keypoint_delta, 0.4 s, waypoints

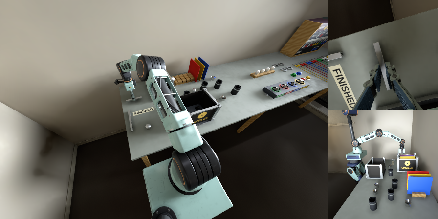R -257 659 639, 0 100 1, -33 -1 94, 13. Base. Head -20 52. Camera 697, 0 79 62, 100 0 0

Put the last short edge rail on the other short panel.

R512350494494501512504501488 B500500500 E500500
